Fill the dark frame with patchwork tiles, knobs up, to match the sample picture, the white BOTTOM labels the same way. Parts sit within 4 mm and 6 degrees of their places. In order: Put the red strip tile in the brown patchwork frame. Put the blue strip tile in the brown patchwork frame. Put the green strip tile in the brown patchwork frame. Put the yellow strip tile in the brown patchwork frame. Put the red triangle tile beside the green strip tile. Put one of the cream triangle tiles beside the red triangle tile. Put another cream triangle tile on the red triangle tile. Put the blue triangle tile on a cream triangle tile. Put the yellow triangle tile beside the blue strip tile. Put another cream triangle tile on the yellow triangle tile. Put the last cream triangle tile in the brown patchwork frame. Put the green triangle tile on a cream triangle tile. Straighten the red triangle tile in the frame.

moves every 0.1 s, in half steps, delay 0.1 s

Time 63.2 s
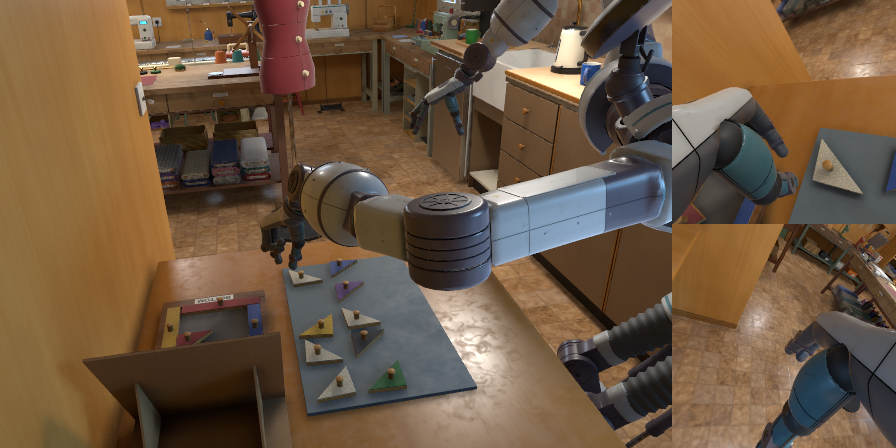C527 R579634682501600500403501524119t521486652i530630654m506630655e680500650 L467668540500600499582500442011t521464653i523419655m509446592e536595422

L524528526
L509522509
hold
hold
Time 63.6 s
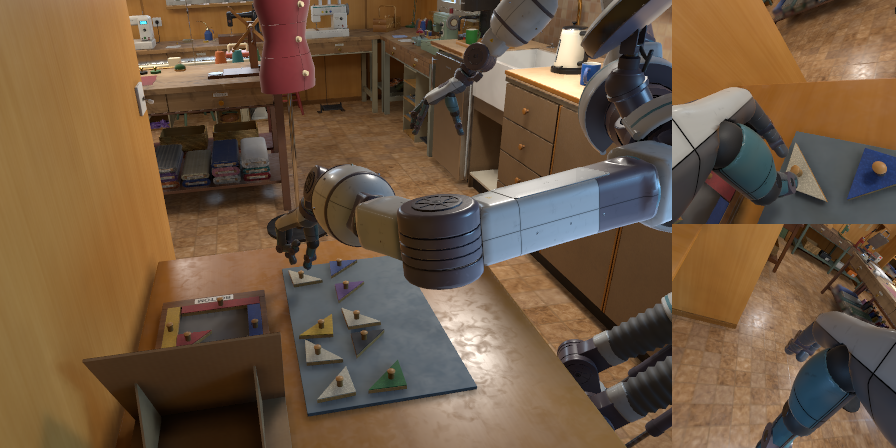C527 R578634682501600500403501524119t521486652i530630654m506630655e680500650 L472672544501600500583499444011t521464653i523419655m509446592e536597424

hold
L498508501
L498516501
L498526501
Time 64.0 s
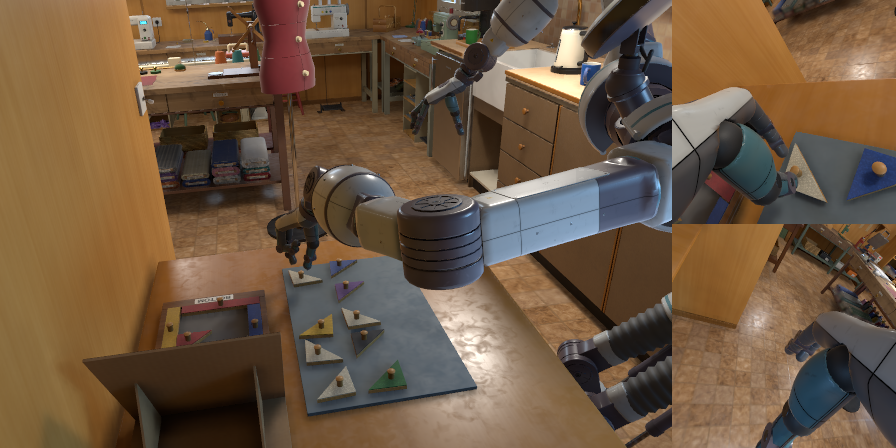C527 R579634682501600500403501524119t521486652i530630654m506630655e680500650 L472672544501600500583499444011t521464653i523419655m509446592e536598424

L498528501
L500524500
L500516500
hold
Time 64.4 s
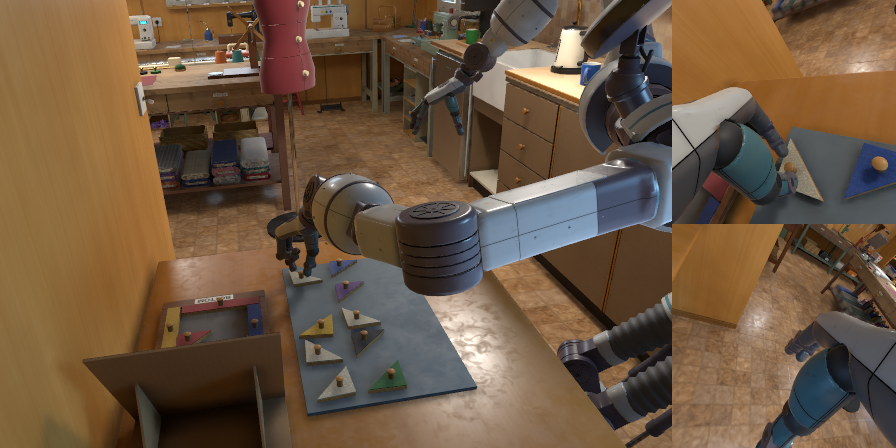C527 R578634682501600500403501524119t521486652i530630654m506630655e680500650 L471678544501600500582499443011t521464653i523419655m509446592e536601425

hold
hold
Li500503500
Lt500496501i501506500
Li501506500
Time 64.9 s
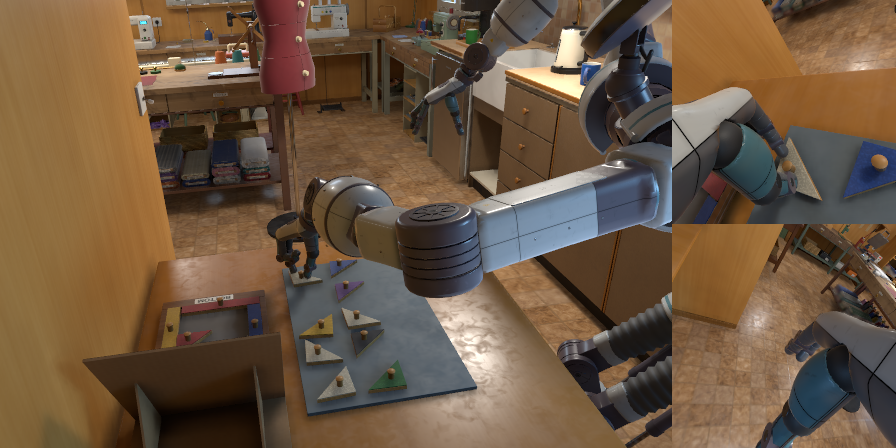C527 R578634682501600500403501524119t521486652i530630654m506630655e680500650 L471679544501600500582499443011t521464653i523421655m509446592e536601425

Lt500495500i501506500
Lt500494500i501506500
Lt500494500i501506500
Lt500498499i500503499
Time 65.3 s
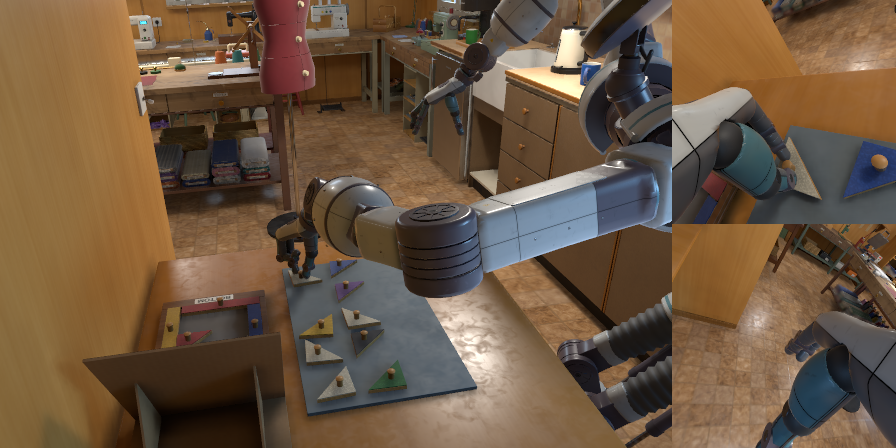C527 R578634682501600500403501524119t521486652i530630654m506630655e680500650 L471679544501600500582499443002t521459654i524427656m509446592e536601425

Lt500498498i500503498m500500498
Lm500500497
Lm500500497
Lm500500498
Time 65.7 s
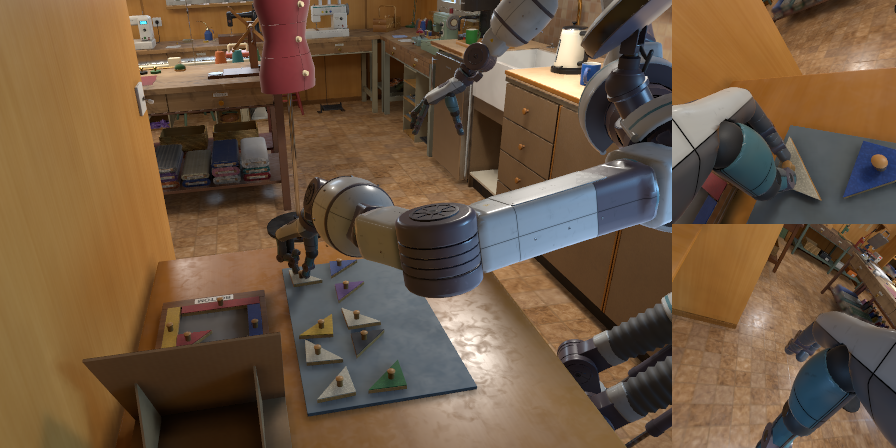C527 R578634682501600500403501524119t521486652i530630654m506630655e680500650 L471679544501600500582499443003t521460653i524428655m509446591e536601425

hold
hold
L500482500499500503500
L499462498e500476496
L487438488e502464490
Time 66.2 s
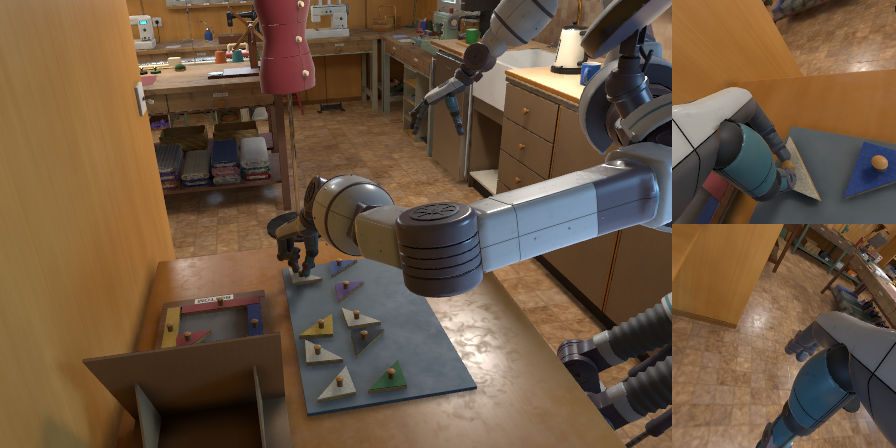C527 R578634682501600500403501524119t521486652i530630654m506630655e680500650 L471677544500600500582500443003t521460653i524428655m509446589e536601425

L470430477e505462484
L444442454500502500500e506472481
L420464435e509484478
L408486423501502497500e507496483
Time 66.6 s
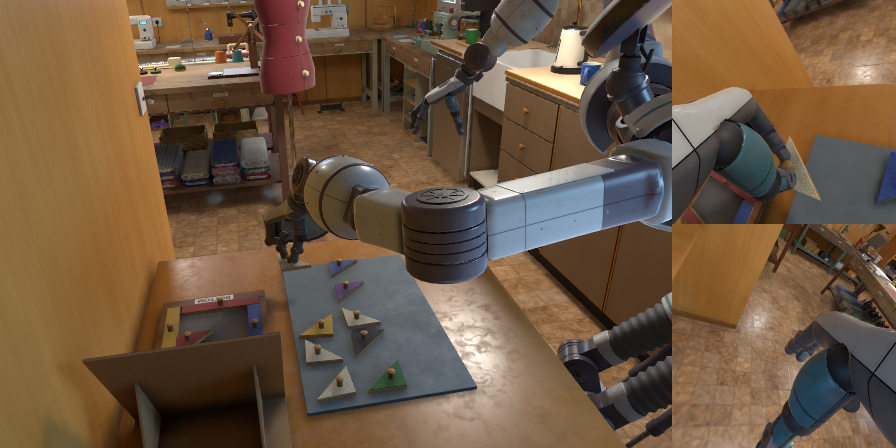C527 R579634682500600500403501524119t521486652i530630654m506630655e680500650 L463664538499600499582500443003t521460653i524428655m509446589e537594422

L403492423502502499500e505500488
L403500421501502502500e502506495
L405500422501502502500e500510500
L405498422501502502500e498512505
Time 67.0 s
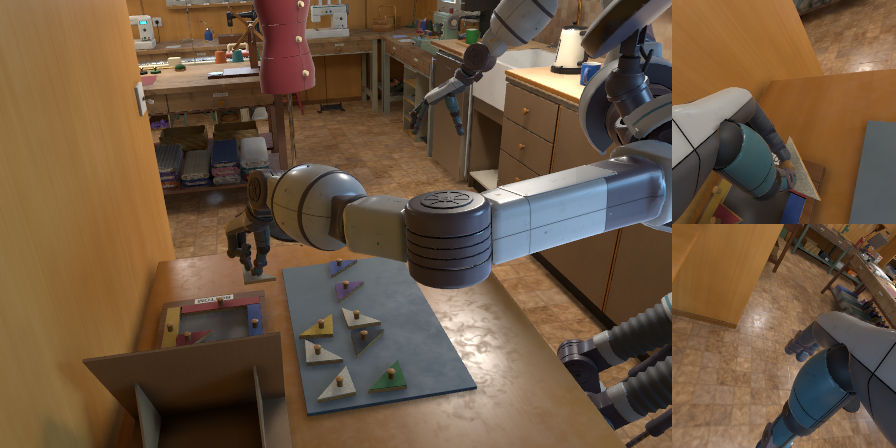C527 R578634682501600500403501524119t521486652i530630654m506630655e680500650 L444663522500600500581500441003t521460653i524428655m509446589e538594420

L405500422500502500500e493514517
L405506422498502501500e487520529
L405508427499502503500e487520536
L425526439499502503500e488526535
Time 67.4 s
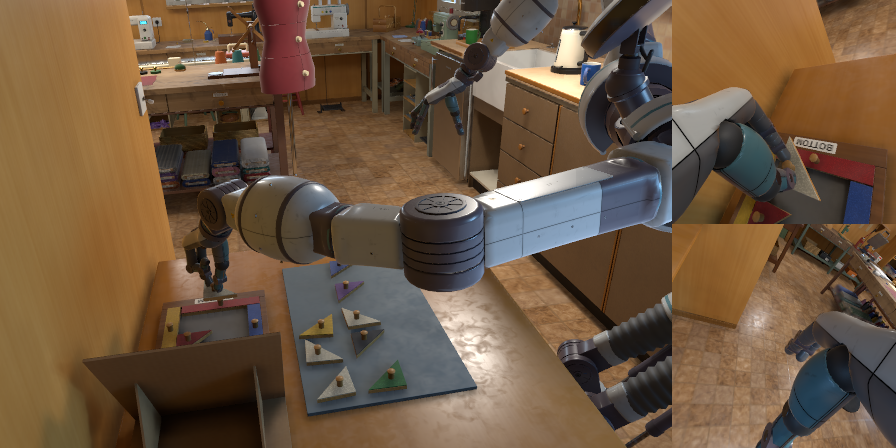C527 R578634682500600500403500524119t521486652i530630654m506630655e680500650 L422663504500600500580500440003t521460653i524428655m509446589e535598425

L444544454e487532538
L467546474e493528526
L486542489e498522514
L498526496e501512502
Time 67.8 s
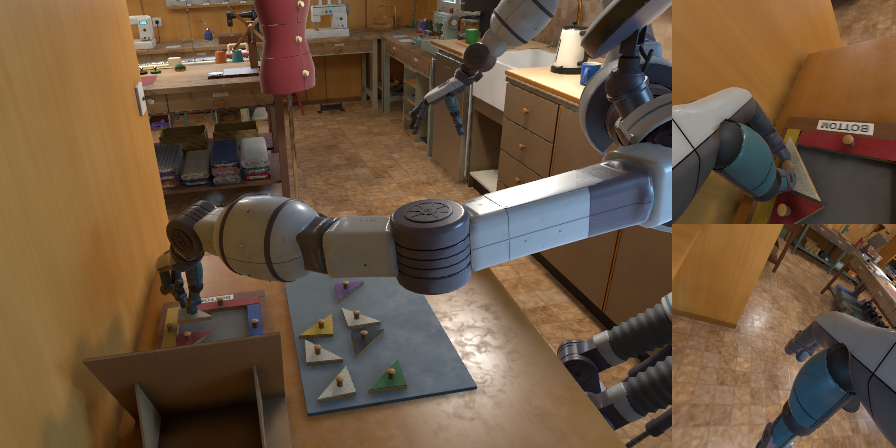C527 R578634682501600500403501524119t521486652i530630654m506630655e680500650 L414671497500600500579500439003t521460653i524428655m509446589e534603431

L500508500
hold
hold
hold
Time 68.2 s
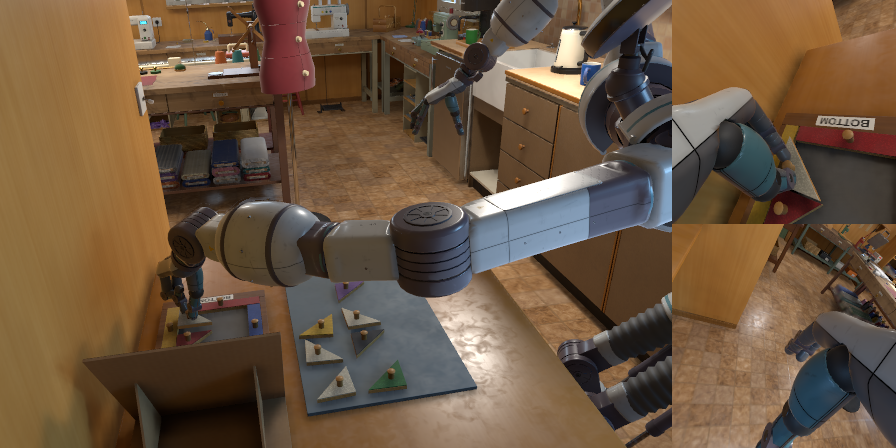C527 R578634682501600500403501524119t521486652i530630654m506630655e680500650 L414673497500600500579500439003t521460653i524428655m509446589e534604431

L498504501499500498500
L496508502
L497510504499500498500t501497500i500502500m500500499
L499510503
L500510500
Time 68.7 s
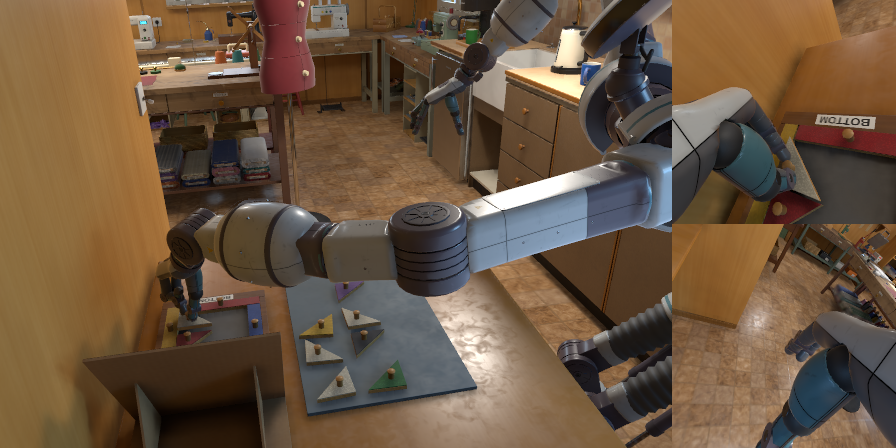C527 R578634682501600500403501524119t521486652i530630654m506630655e680500650 L413675497501600499579499439003t521460653i524427655m509446589e533605433

L499512498
L499510498
L499510498
L499508498
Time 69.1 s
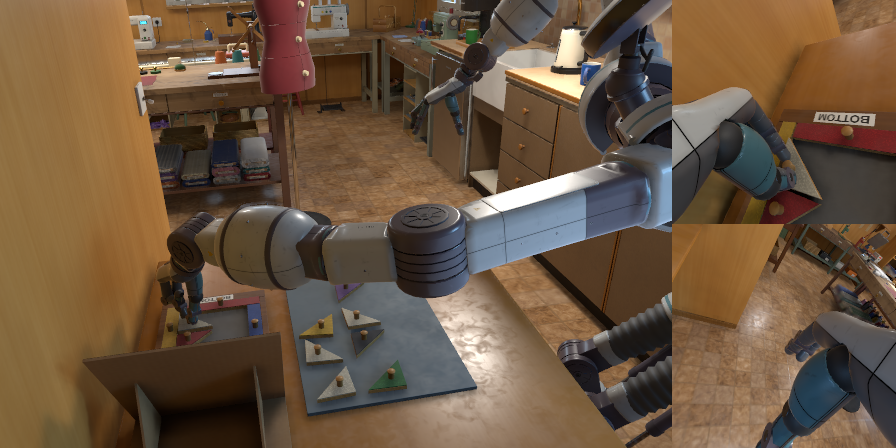C527 R578634682501600500403501524119t521486652i530630654m506630655e680500650 L413677497501600499579499439002t521459653i524427655m509446588e533606433

L500508500
L500508500
L500508500
L500506500
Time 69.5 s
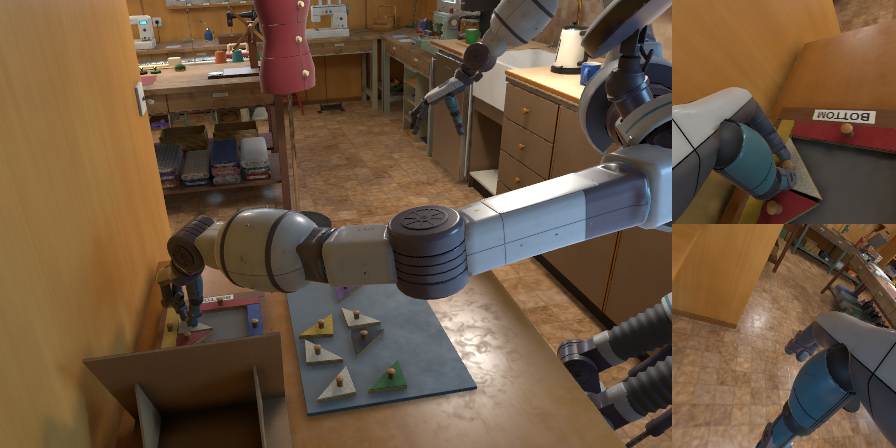C527 R578634682501600500403501524119t521486652i530630654m506630655e680500650 L413678497501600499580499439002t521459653i524427655m509446588e533607434

L500500500
hold
hold
hold
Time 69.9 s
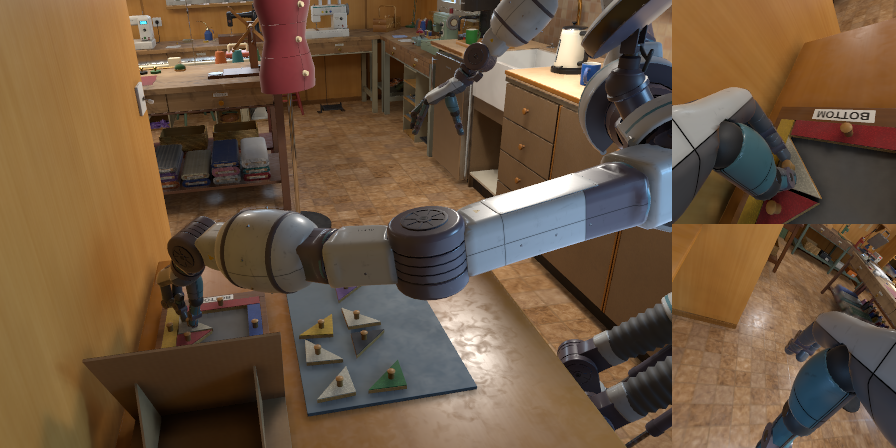C527 R578634682501600500403501524119t521486652i530630654m506630655e680500650 L413679497501600499580499439003t521459653i524427655m509446588e533607434

hold
hold
L499498498502504499500
L498498496502508499500
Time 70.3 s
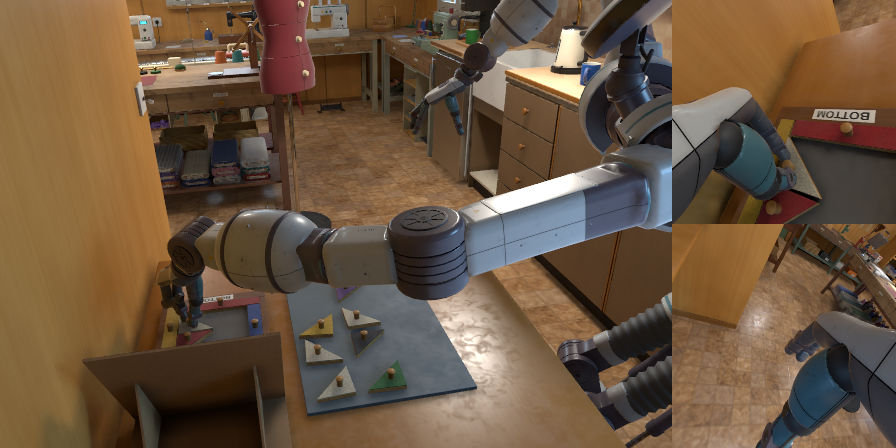C527 R578634682501600500403501524119t521486652i530630654m506630655e680500650 L413679497501600499579499439003t521459653i524427655m509446588e533608434

hold
hold
L501500502
hold
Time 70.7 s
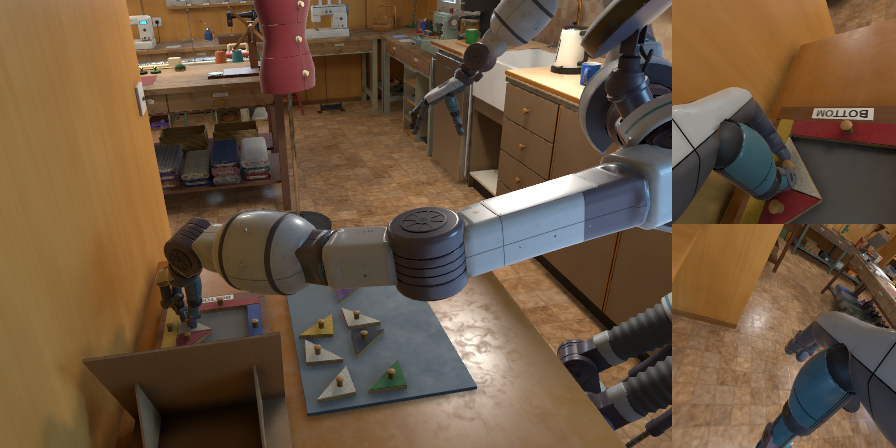C527 R578634682501600500403501524119t521486652i530630654m506630655e680500650 L413679496501600500577499437003t521459653i524427655m509446588e533608435

Lt500498499
Lt500499500i500501500
L500498500t500501500i500499500
L500496500
